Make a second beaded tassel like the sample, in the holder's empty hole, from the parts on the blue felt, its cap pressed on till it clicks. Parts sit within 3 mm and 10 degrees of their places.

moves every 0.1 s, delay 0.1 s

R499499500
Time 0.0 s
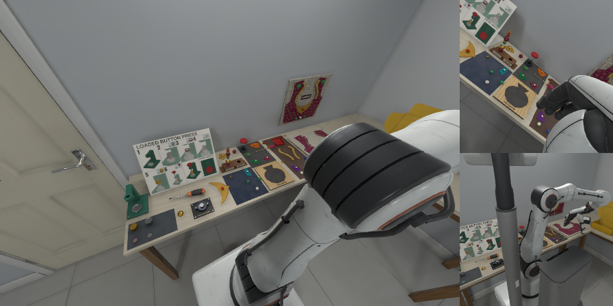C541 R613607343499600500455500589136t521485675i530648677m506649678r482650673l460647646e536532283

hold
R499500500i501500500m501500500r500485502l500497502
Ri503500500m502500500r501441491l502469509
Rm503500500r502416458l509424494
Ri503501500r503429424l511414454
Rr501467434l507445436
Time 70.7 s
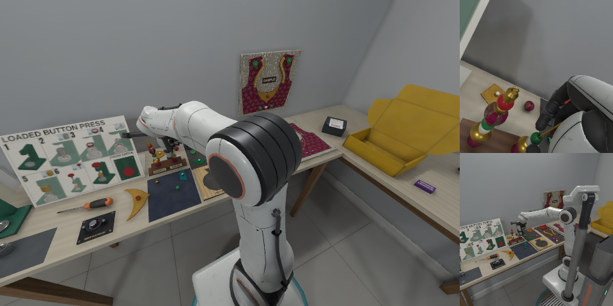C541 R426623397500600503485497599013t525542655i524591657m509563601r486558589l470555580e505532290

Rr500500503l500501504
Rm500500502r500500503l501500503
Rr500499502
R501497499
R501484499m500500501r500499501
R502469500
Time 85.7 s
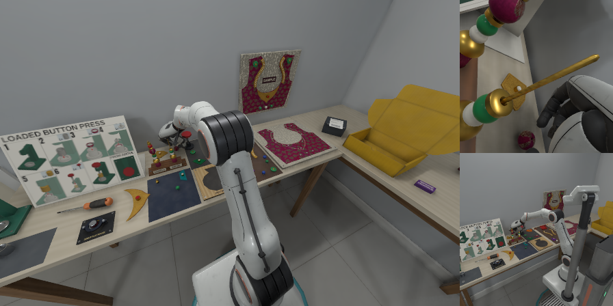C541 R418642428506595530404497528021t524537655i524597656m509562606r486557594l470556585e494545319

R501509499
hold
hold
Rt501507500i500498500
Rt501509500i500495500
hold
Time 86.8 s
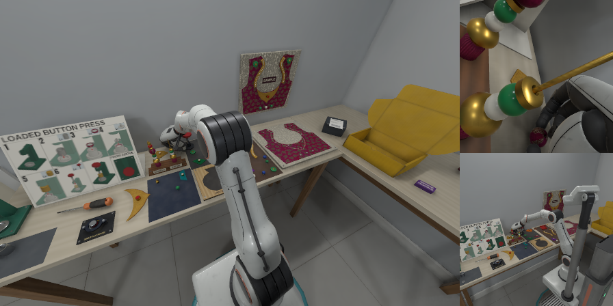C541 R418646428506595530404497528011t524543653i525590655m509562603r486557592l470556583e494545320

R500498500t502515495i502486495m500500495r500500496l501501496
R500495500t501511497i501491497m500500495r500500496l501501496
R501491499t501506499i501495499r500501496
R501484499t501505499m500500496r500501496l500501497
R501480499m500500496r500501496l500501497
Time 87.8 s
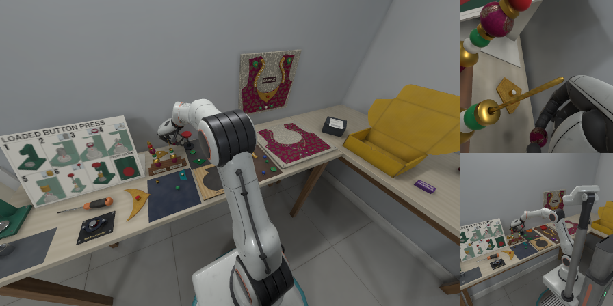C541 R418635428506595530404497528011t525544654i525590656m509562590r486559581l469559573e495543317

hold
R505488491500506500500
R508476482500511500500
R510465475501515500500t501507498m500501499r500501499
R512462472500518500500t501509497i501492497
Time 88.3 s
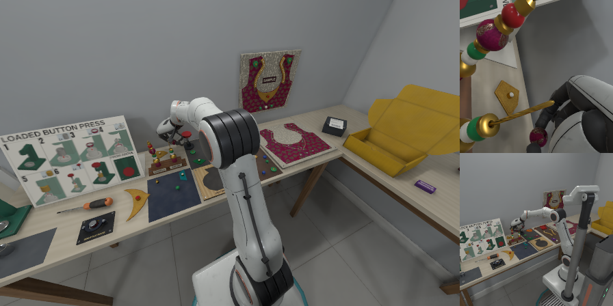C541 R420629423509595529408497539011t525544654i525590656m509564590r486560580l469559572e499538308

R512460471500518500500t501511496i501490496
R513460471500518499500t502513495i502488495
R513460470500519499500t502514494i503486494
R513460471499519499500t502514494
R511465476499516499500t502515494i503485494
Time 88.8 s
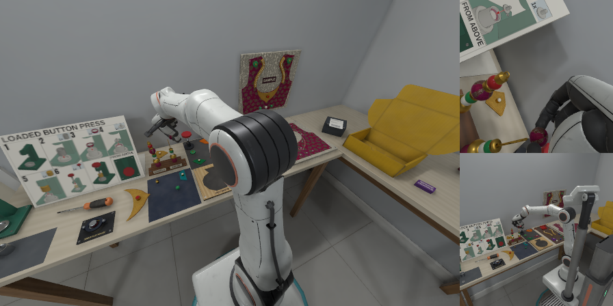C541 R427608407517595525427495568011t525545654i525589656m509564589r486561579l469559572e507531290

R508475482500512499500i502485494
R505486489500507498500
R503494496
hold
R501499500499500500500t502513495i502488495
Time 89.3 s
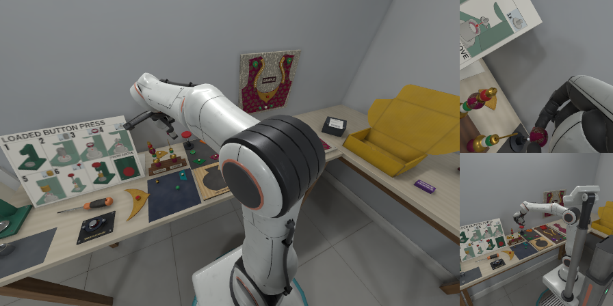C541 R430599401522595522438496578011t525545654i525589656m509564589r486561579l469559572e509531287

R501499499t501508497i501492497m500500499r500501499
Rt501506498i501494498
hold
Rm500500501
Rr499500500
R501500499
hold
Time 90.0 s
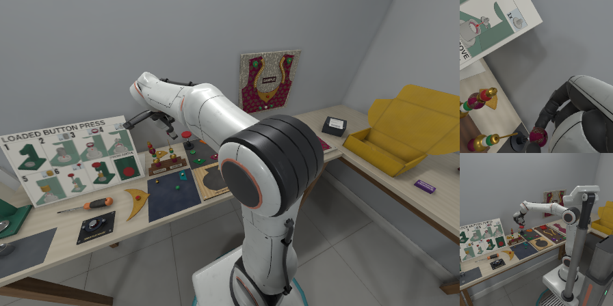C541 R430599401522595522438497578012t525544654i525589656m509564589r486561579l469559572e509531287

R501499499
hold
hold
R496502495
R491506491
R491509491
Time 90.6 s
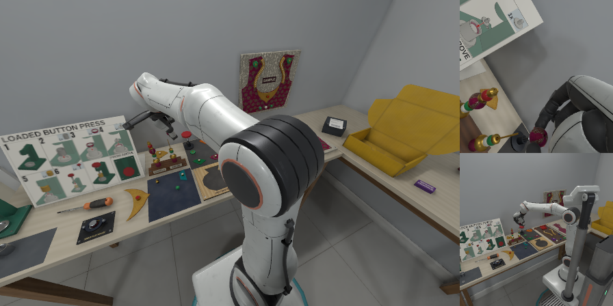C541 R429600399522595522438497578012t525544654i525589656m509564589r485561579l469559572e509531286

R495510494t501508497i501492497
R499508497t500507498i500493497
R501507499
R501503500
hold
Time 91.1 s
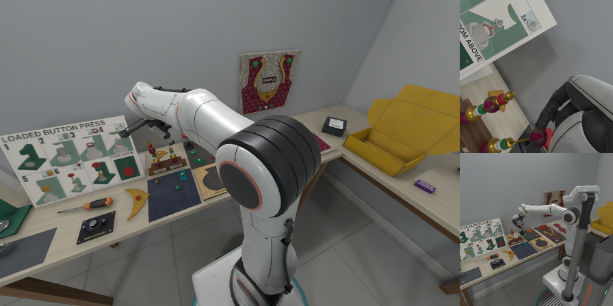C541 R426604397522595522438497578012t525544654i525589656m509564589r485561579l469559572e508531287

hold
R501507499
R501515499
R501517499t501508497i501493497
R501512500t501505498i501495498
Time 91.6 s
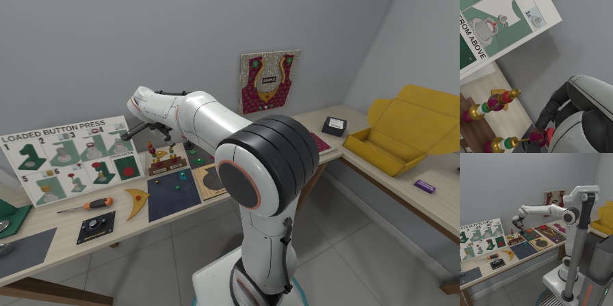C541 R426609397522595522438497578012t525544654i525589656m509564589r485561579l469559572e508531287

R501507500t500502499i500498499
Rt500499500i500501500
Rt500499500i500501500
Rt500498500i500502500
R501499499t500498500i500502500
Rt499495501i499505500m500499502r500499502l500499502
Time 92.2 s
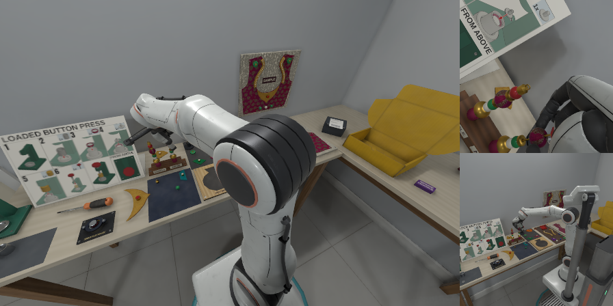C541 R426612397522595522438497578015t525542654i525592656m509564589r485561579l469559572e508531287

Rt499496500i499504500m500499508
Rm500499508r500497509l501497507
Rm500500509r500498506l501498504
Rm500499508r501496506l501498508
Rm500499507r501498505
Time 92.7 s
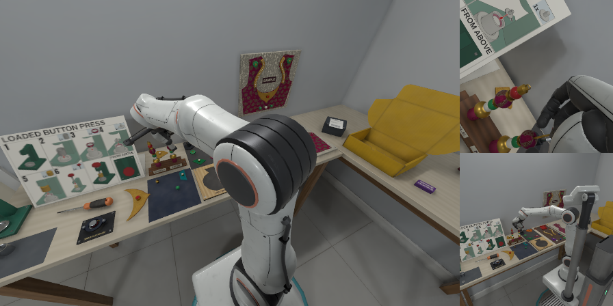C541 R426612397522595522438497578021t524537654i524596657m509563599r486558587l469556578e508531287

Rm500499505l501499506
hold
Rr499501502
Rr499501502
R501497500
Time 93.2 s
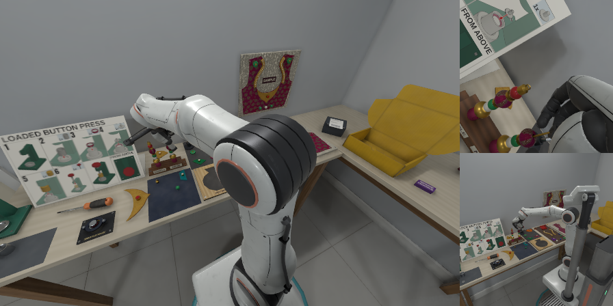C541 R426612397522595522438497578021t524537654i524596657m509562605r486556592l470555585e508531287

R502484500
R505473502500501500500t500503500i500497500
R517474512499505502500t500505500i500495500
R530485522497509504500
R539499528496511505500i500497500
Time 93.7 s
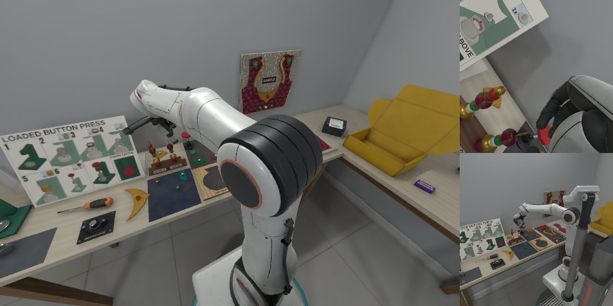C541 R433602402521596518443496582014t524541654i524592657m509562605r486557593l470555585e509531287

R542508531496512506500t500499500i500498499
R543512532497512506500t500503498i501494497m500500497r500501498l501501497
R543511531498512506500t500501500i500499500m499500500r500500501l501500500
R544512531498512506500t500502499i500497499m500500499r500501500l500500499
R543512531498512506500t500499501i499502501m500500502r500500502l500500501
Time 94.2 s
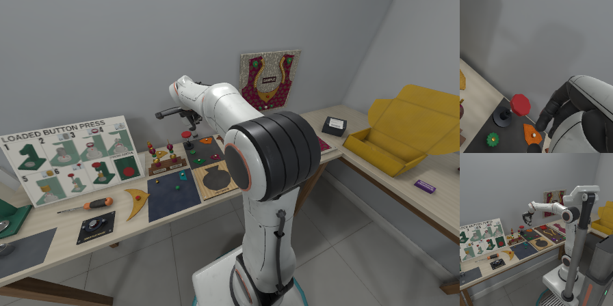C541 R456608419511599507464497593011t524543654i525589656m509562604r486557593l470555584e510531293

R543512530499512506500i500502501
R543512530500512505500t500499501
R544512530500513505500
R543512530500513506500
R543512530500512507500
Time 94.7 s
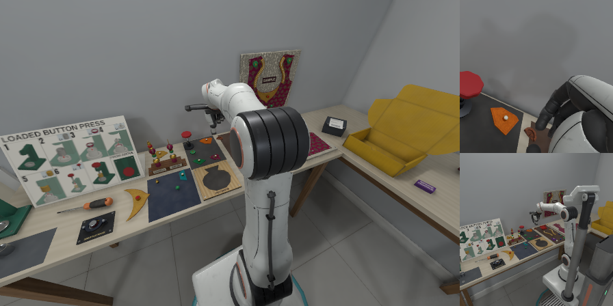C541 R478616436500600503487497599012t524543654i525591657m509562605r486557594l469556584e512534302

R543512529500512506500
R543512529501513506500
R543512529502513506500
R542512529502512506500
R542512529502512506500
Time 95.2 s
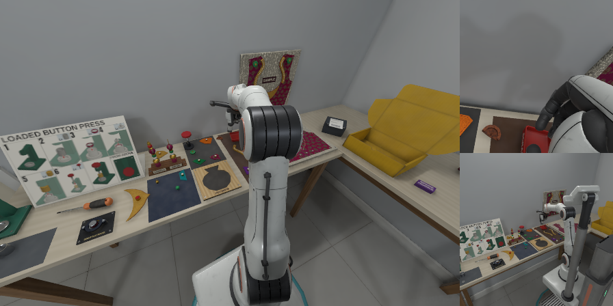C541 R501623452488599504511498599012t524543654i525591657m509562605r486557594l469556584e516539315

R543512529502512506500
R542512528503512506500
R542512528503513506500
R542513528503513506500
R539513528503512505500
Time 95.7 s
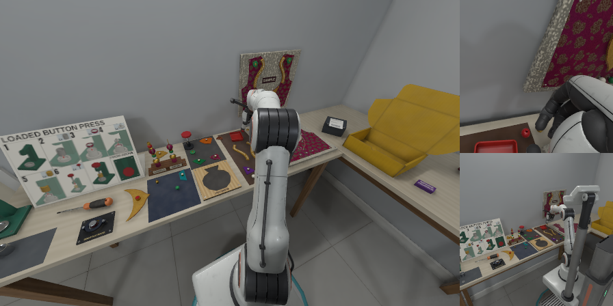C541 R524630469477597510534498594012t524543654i525591657m509562605r486557594l469556584e523547328

R534515526504511504500
R517517519503507503500
R501517511502504501500
R496509505
R497502500
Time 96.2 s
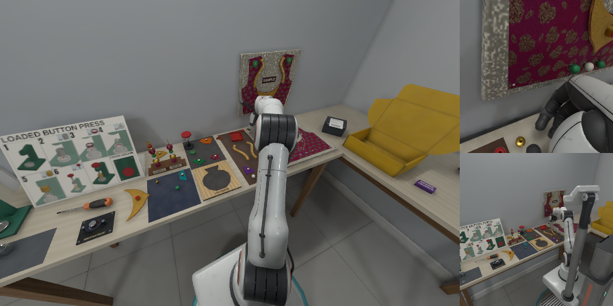C541 R533638478473595516545498589012t524543654i525591657m509562605r486557594l469556584e526554336

hold
hold
hold
hold
R498498499
hold
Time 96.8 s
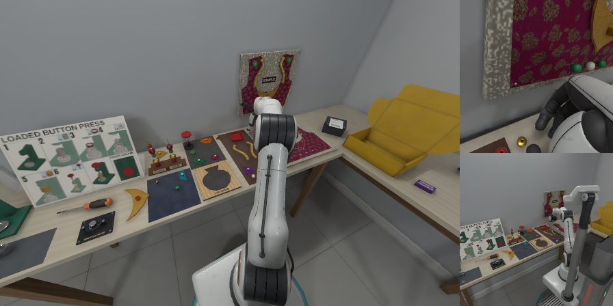C541 R532638478474595517545497589012t524543654i525591657m509562605r486557594l469556584e526554336

hold
hold
R496506502
R493513505
R492515505
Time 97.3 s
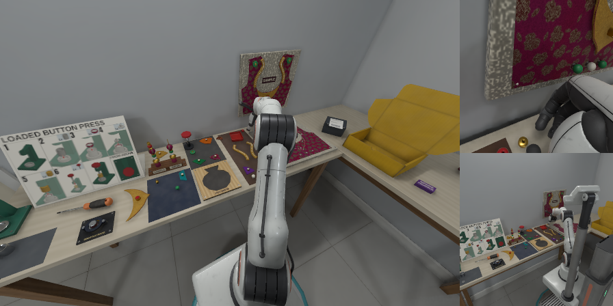C541 R531640479474595516545497589012t524543654i525591657m509562605r486557594l469556584e525555338

R494511504
R496510502
R496509501
R497505500
hold
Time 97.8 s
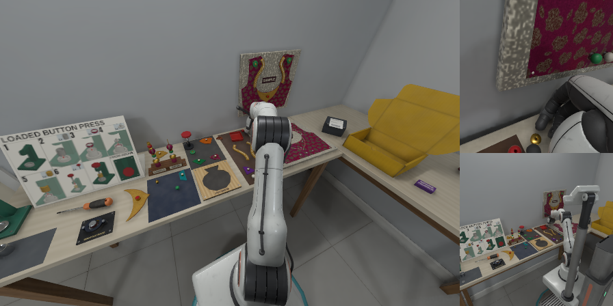C541 R528646481474595517545497589012t524543654i525591657m509562605r486557594l469556584e524557340

hold
R499499499
R499497499t501503501i500497500
Rt500505501i500495500
Rt500505500i500495500
Ri501495500
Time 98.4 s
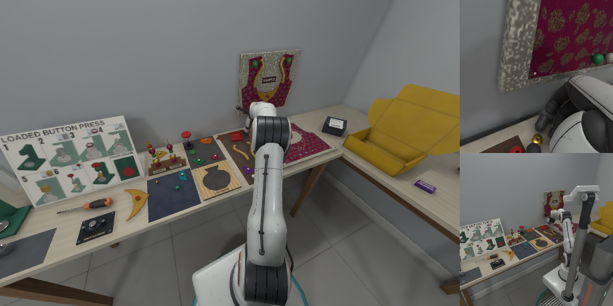C541 R528646481474595516545497589007t524546655i525588657m509562605r486557594l469556584e524557340

Rt500502500i501495500
Rt500502500i500495500
Rt500503500i500495500
Rt500504500i500494500
Rt500501499i500497498r500500499
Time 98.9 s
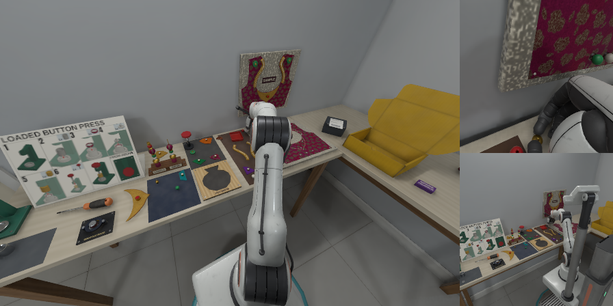C541 R528646481474595517545497589002t524549655i525582658m509562605r486557594l469556584e524557340

Rt501505497i501494496m500500496r500501496l501500497
Rt501508495i502492494m500499495r500500496l501501496
Rt501509495r500500496
R500498499t501509496i502492496m500500495r500500496l501501496
R501495499t501506498i501494498m500500495r500500496
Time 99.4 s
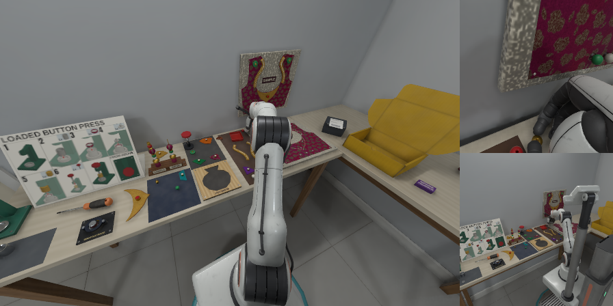C541 R528646481474595517545497589001t524548655i526581657m509561600r486557589l470557580e524557340

R502490498i500495498r500501496l501501497
R506483495m500500496r500501496l500501497
R511479493m500500496r500501496l500501497
R512479492m500501496r500501496l500501497
R511483493
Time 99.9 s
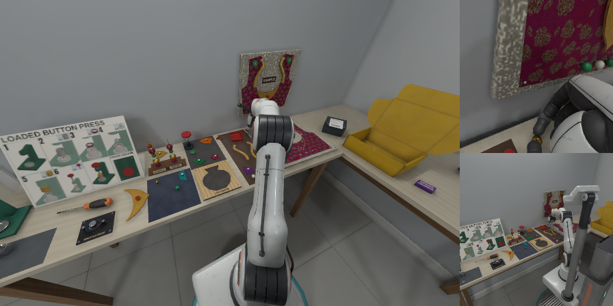C541 R531639479474595517545496589002t525548655i526581657m509561593r486558583l470558575e525554337

R506489495m500502498r499502498
hold
hold
hold
R489494491500496500500
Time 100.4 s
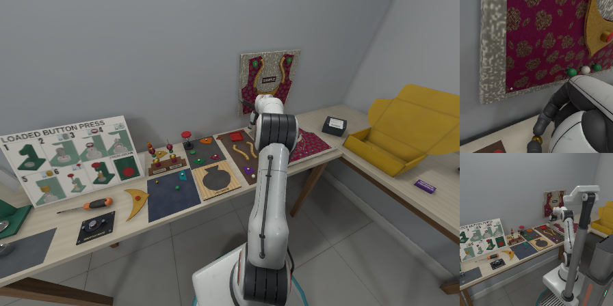C541 R533636478474595517545497589003t525548655i526581657m509563591r486560581l469559574e526553335

R477491482500493500500
R468487476500491500500t500506497r500501499
R462486472500488500500l500500499
R461485470500487500500m500501499
R460485469499487500500t501507497i501494497
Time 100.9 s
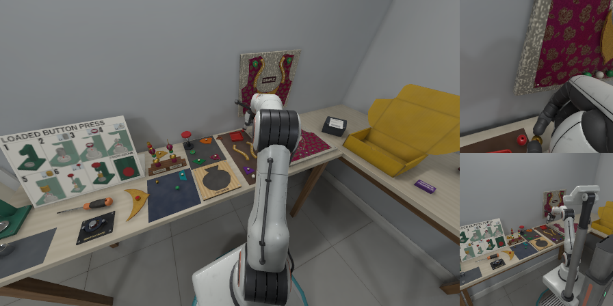C541 R519630467472595513530496595003t524548655i526581657m509563591r486560580l469559573e522544324

R459485469499487501500t501508496i501493496
R459485469499487501500t501509496i502492496r500501499
R459485469499487501500t501510495i502491495
R459485469499487501500m500500499
R459485469499487501500
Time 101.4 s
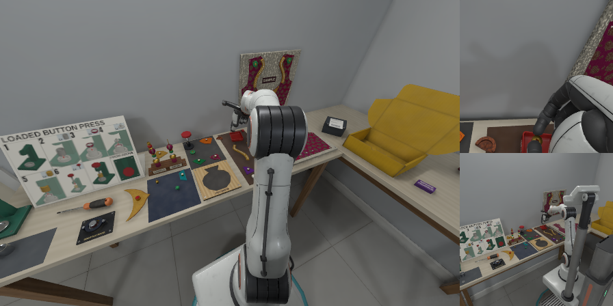C541 R496623450470595506507496600003t524549655i526581657m509564590r486561580l469559573e518537312

R460485470499487501500
R460485470499487501500
R459485469499487501500
R459485469499487501500
R460485470499487501500
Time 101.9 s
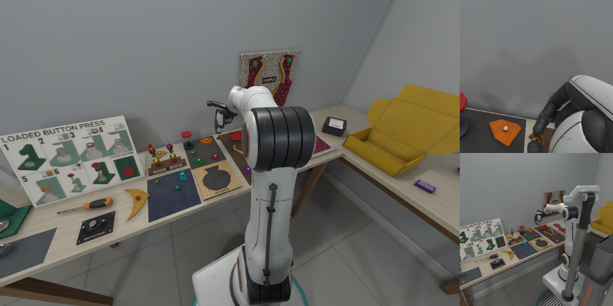C541 R474615434470595499483496598003t524549655i526581657m509564589r486561580l469559573e515533301

R459485470499487501500
R459485470499487500500
R460485470499488500500
R459485469499487501500
R460485470499487501500
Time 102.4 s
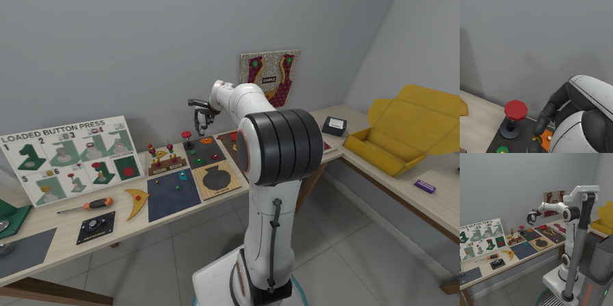C541 R452608417472595491461497592003t524549655i526581657m509564589r486561580l469559573e513532295

R459485470499487501500
R461486471499488501500
R464487473499489501500
R472489479500491501500
R480491485500494501500
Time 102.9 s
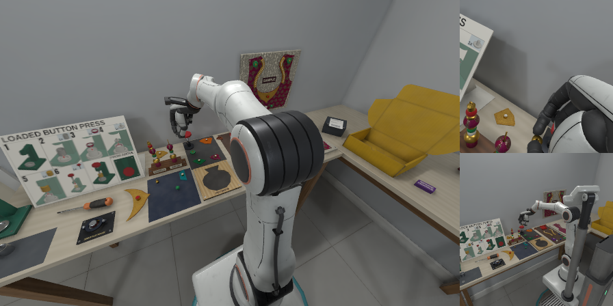C541 R431601401474595485441497581003t524549655i526581657m509564589r486561580l469559573e511531292

R490495491499497501500
R498498497499499501500i501491496
Rt501509496i501492496
Rt501506498i501495498l500501499
R501499500500500501500t501505498
